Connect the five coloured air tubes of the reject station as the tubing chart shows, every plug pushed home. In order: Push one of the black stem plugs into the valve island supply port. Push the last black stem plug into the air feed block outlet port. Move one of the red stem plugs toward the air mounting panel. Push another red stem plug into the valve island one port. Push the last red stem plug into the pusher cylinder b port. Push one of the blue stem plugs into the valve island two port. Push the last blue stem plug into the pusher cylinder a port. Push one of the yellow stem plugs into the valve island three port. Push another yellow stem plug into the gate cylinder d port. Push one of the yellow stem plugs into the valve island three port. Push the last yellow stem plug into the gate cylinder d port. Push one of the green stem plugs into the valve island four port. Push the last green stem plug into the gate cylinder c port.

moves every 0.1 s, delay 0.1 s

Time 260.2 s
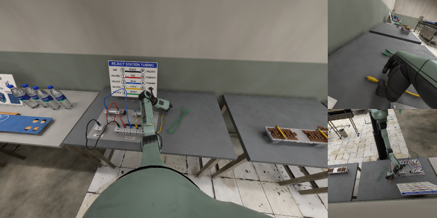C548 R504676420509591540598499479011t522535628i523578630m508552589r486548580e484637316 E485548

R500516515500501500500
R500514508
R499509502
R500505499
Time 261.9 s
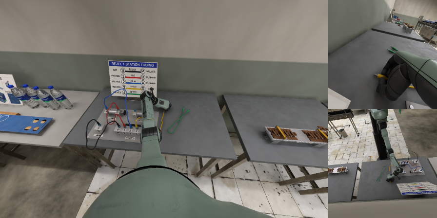C548 R504683427510591540598499478000t523541629i525568631m508552589r486548580e483630322 E485548

Rt503520488i504482487m500500496r500500496
Rt502517491i503485490r500500496
Rt502514494i503487493m500500496r500500496
Rt501510496i502490495m500500496r500500497
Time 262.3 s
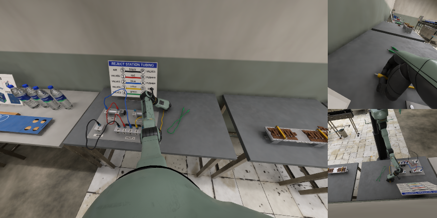C548 R504683427510591540598499478000t523542627i525567630m508552586r486548575e483630322 E485548

Rm500500496r500501497
Rm500500496r500501497
hold
Rm500500496r500501497
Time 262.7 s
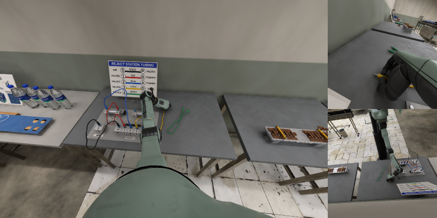C548 R504683427510591540598499478000t522542628i525567630m508552580r486549571e483630322 E485548

hold
R500497500
R500492500i502491495m500502498r500501498
R500488500500497498500
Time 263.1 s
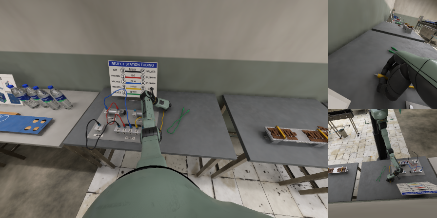C548 R504682427510591540598499478000t522542628i525567630m508552577r486550569e483630322 E485548

R500488500498492495500
R500487500495487491500t502512494i501489494r500501500
R500484501493482488500r500501500
R500481500493478486500t503514493i502487493
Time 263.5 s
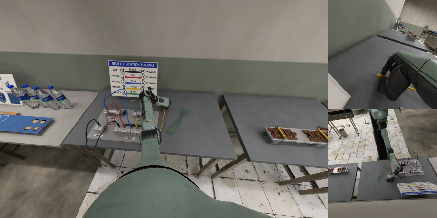C548 R504676427513592536599489494000t522542628i525567630m508554576r486551568e483633320 E485548

R501480499493477486500t503516492i503485492
R501481498494477487500t503519490i503483490
R500480497494477488500t502521488i501481487
R500480496494476488500t503523486i504479485
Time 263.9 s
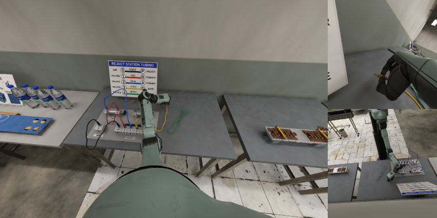C548 R505668426520593532590470531000t523543628i525567631m508554576r486552568e484640313 E485548

R500480495494476489500
R500481494494476490500
R500481493495475490500
R499480493495474490500
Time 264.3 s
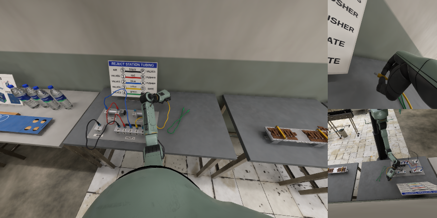C548 R505658424524592531567462564000t523543628i525567631m508554576r486552568e487647305 E485548

R497480492495474491500
R494482491495475492500
R491484490495475492500
R488485490496474492500
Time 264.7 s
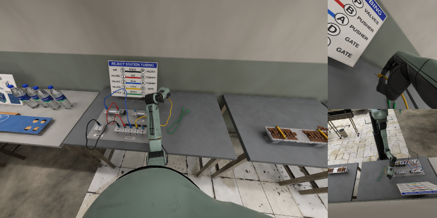C548 R502650420524591533531461587000t523543628i525567631m508554576r486552568e491651299 E485548

R487487489496473493500
R485489488496473493500
R483490488497474493500
R482491489497474494500
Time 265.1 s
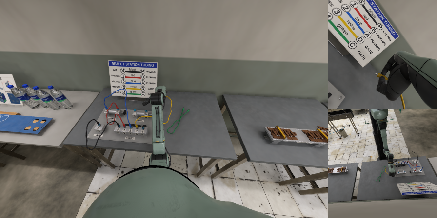C548 R496644415522590538488464593000t523543628i525567631m508554576r486552568e494653297 E485548

R481492489498473494500
R480493488499473493500
R480494487500474493500
R480495486501474493500
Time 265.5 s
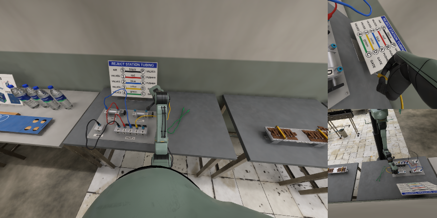C548 R487640410516588544449469580000t523543628i525567631m508554576r486552568e497653297 E485548

R480498486502473493500
R480502486504473493500
R480504485506474494500
R480507486507475494500
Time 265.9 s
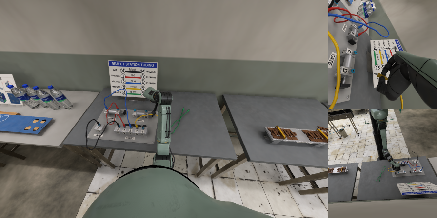C548 R478639404506584555418473551000t523543628i525567631m508554576r486552568e499653296 E485548

R482510487509476493500
R484515489511476493500
R486517492512477494500
R489519496514478495500
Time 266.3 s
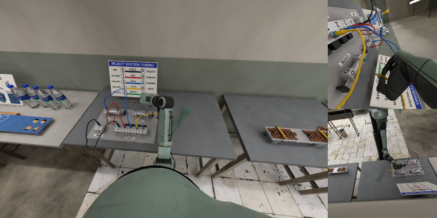C548 R469643399493573568403478513000t523543628i525567631m508554576r486552568e500655292 E485548

R492520500515478495500
R494520503517479495500
R496520505518480496500
R498517504516484497500
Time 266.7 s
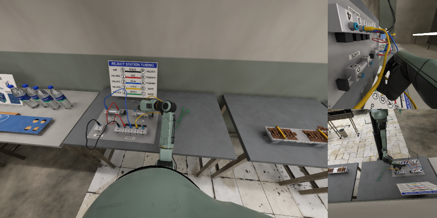C548 R465651400474556579404488477000t523543628i525567631m508554576r486552568e501657289 E485548

R499512503512489498500t503524486i505477485
R499507502507493499500t502520489i504480488r500500499
R499502501503497499500t501516492i503484491m500501498r500501498
Rt501512494i503488493
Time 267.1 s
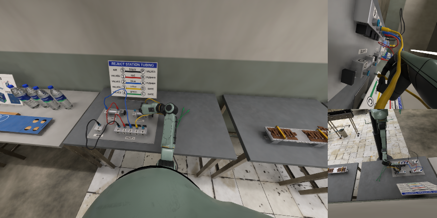C548 R464655402463543582408495461000t523543628i525567631m508554576r486552567e503657289 E485548

Rt501511494i502488493m500500499
Rm500499501r500500501
hold
hold
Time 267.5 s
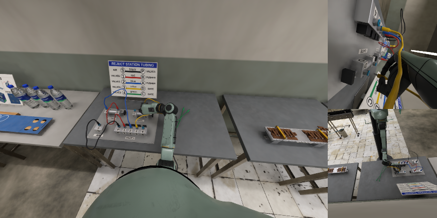C548 R464655402463544582408496461000t523543629i525567631m508554575r486553566e502656289 E485548

hold
hold
hold
R499504504497499498500
R497508507494499496500
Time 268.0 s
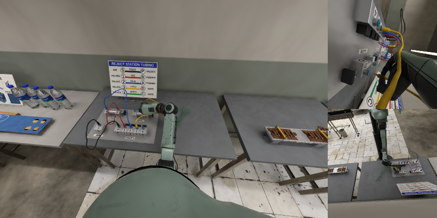C548 R464655402463544582408496461000t523543629i525567631m508554575r486553567e502656289 E485548

R498508506495499497500t501513494i502487493m500500501r500499500
R499507502496499498500t501512494i502488493
hold
hold
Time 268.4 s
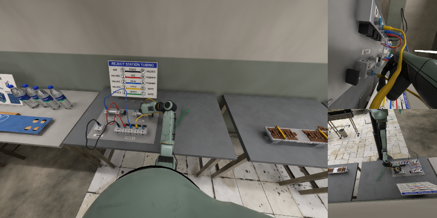C548 R463659403464552578409497460000t522543629i524567631m508554576r486552567e502654293 E485548

hold
R501500501
R501501501
R501502500
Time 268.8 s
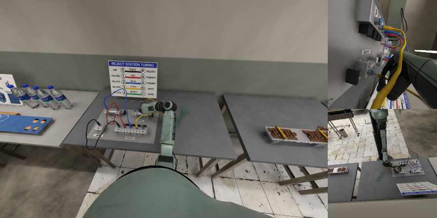C548 R463659404464552578409497460000t522543629i525567631m508554576r486552567e502654293 E485548

R500503499
R500503500
R500503500
R501504497499500498500t502513494i503487493
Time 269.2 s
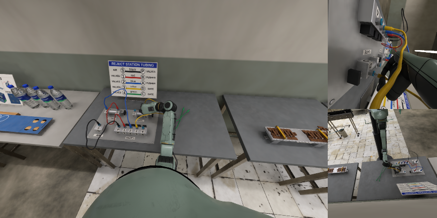C548 R463660404464552578409497460000t522543629i524567631m508554576r486552567e502654293 E485548

R502504494499500497500t502516492i503484491
Rt502513494i502486492m500500499
R502503498t502515492i500483489
Rt504518491i502481488
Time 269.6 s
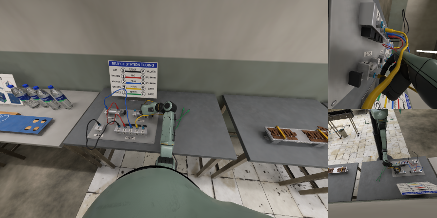C548 R464661402465553577408499460000t521543629i527567632m508554575r486552567e502655292 E485548

Rt504520489i503479486
Rt505522487i504477484m500500501
Ri505478484
Rt506524485i506476482
R501503500
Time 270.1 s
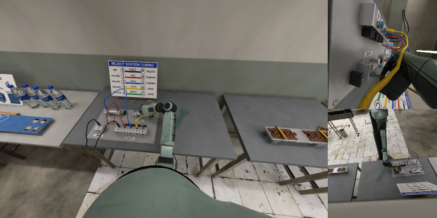C548 R464661402465553577409499460000t521543629i524567632m508554576r486552567e502655292 E485548

R501505500
R501508499
R501511499
R501514500
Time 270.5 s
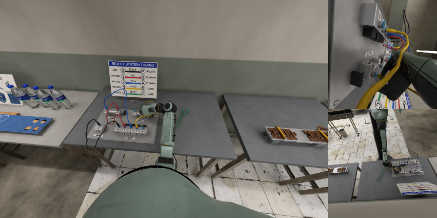C548 R464662402465553577409499460000t521543629i524567632m508554576r486552567e502655292 E485548

R501516500
R500514500
R500512500
hold
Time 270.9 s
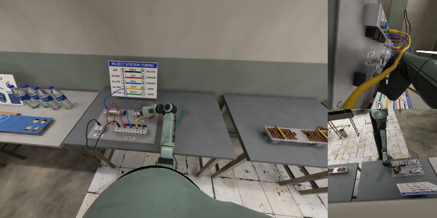C547 R464664403465552578409499460000t521543628i524567632m508554576r486552567e502656292 E485548

hold
R500508500
R500504500
R500500500
R500497500
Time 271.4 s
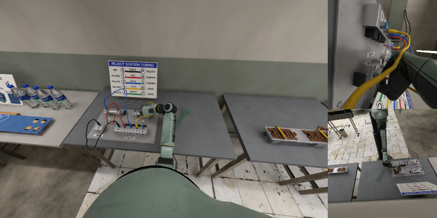C548 R464663402465553577409498460000t521543628i524567632m508554576r486552567e502655291 E485548

R500497500
R501497500t504522487i505478485
Rt504524485i506476483
hold
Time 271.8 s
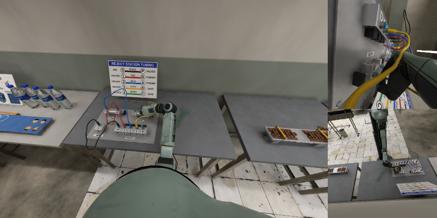C548 R464663402465553577409499460000t522543629i524567632m508554576r486552567e502655291 E485548

Rt503521488i505479486
R500501500t501509496i502491495
R500504500t500499500i500499500
R500504499i500501500
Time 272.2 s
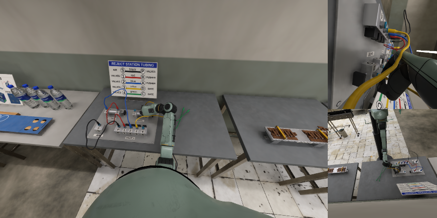C548 R464663402465553577409499460000t522543629i524567632m508554576r486552567e502655291 E485548

R501502499
R501499498t501499500i500501500
R502497496t501498500i500502500
R504493492498500499500t500494500i499507499m500499503r500499502
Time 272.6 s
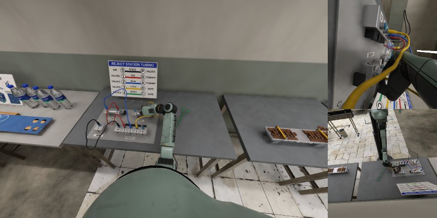C548 R465663401465553577409499460001t522541629i524569632m508554576r486552567e502656291 E485548

R505488487496500498500t500491501i499510499m500499507r500497507
R507480484495500498500t500490501i499510499m500500507r500497509
R508471482494500498500t500490501i499510499m500500507r500498508
R508467487489503498500t500490500i499510499m500500506r500500506
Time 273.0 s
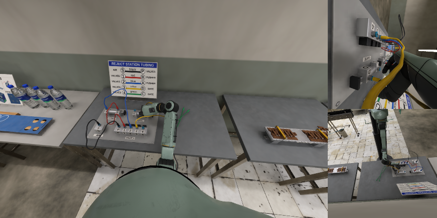C548 R467656395467559574408499460016t522531630i523580631m508553583r486548575e503656290 E485548

R508467494483509499500t497489505i498510502m500499505
R510468500478515500500t497489511i497510508
R513470502476518500500t497489515i498507512m500500502
R517474504476522501500t500490513i499507515r500500501
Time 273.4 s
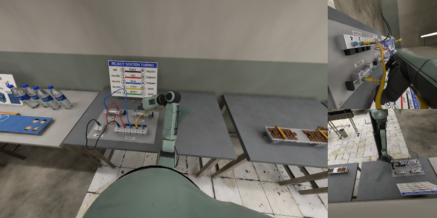C548 R472642392479577560403491478036t520518638i520593637m508552589r486549579e504651299 E485548

R520481507476525501500t502494508i500503510
R522487510477527502500t502498504i500505506
R523491513479529502500t501501501
R524493514480530502500t500502499
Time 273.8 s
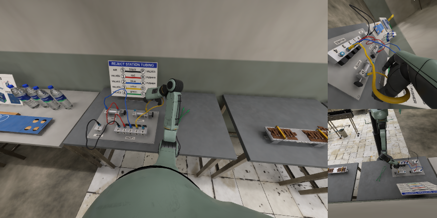C548 R482636394495594533403488521048t521510649i520600650m508553590r486549580e506643310 E485548

R524493514481530503500
R524493515483531503500
R525494515484532503500t499498499m499499500
R526494515486532503500t498497499
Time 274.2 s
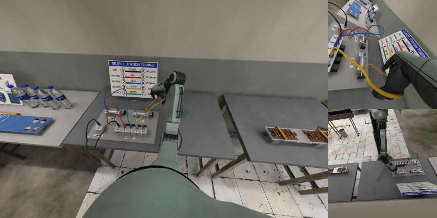C548 R491634399500600508420495560045t522513648i520602650m508553590r486549580e509636317 E485548

R527493514487532503500t496496499
R528492513487532504500
R531491513488533505500t494494499m501500500
R533491513489533505500t493493499
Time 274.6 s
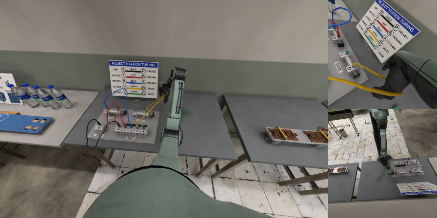C548 R502635404493599485466511593043t526515648i520602650m507552590r486549580e511632320 E485548

R534491513489533505500t491493499
R535491513489533506500t489494499
R536491513490532508500t488495499
R537493512490532508500t487497499
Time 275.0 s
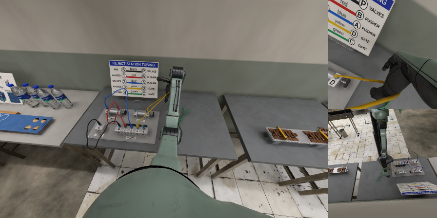C548 R510638408482596480520523595048t528510648i520602650m508552590r486549580e511630322 E485548

R538495512491533508500t486499499
R538498511491533508500t486502500
R538501510492533508500t487504500
R527513506493533505500t493506500
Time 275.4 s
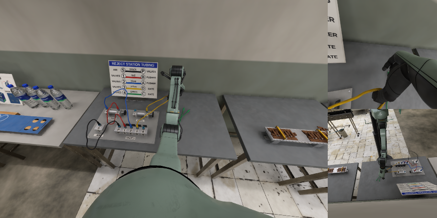C548 R519640413470594486565531570053t520505648i520602650m508552590r486549580e509627326 E485548

R521515505494533500500t493510500
R522514504496534498500t495512500
R527515502498534497500t498513500
R530516499499534495500t501514500
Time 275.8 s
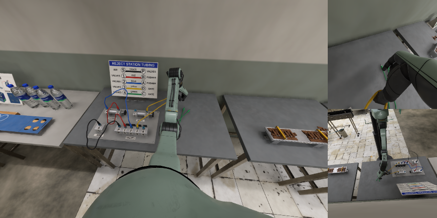C548 R526649414469595499592530525055t513503647i520602650m508552590r486549580e509625327 E485548

R531515498500535493500t504516500
R531514498502535491500t509518501
R534514497503535490500t513519502
R536515496504535489500t519519502
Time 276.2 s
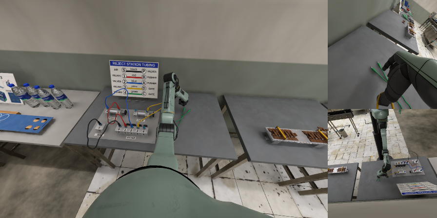C548 R534657413488598515596515478055t502503645i520602650m508552590r486549580e506626327 E485548

R535517495505536488500t526521503
R532520493505535488500t533523505
R531524492505534489500t536524506
R530526492505531490500t538525506
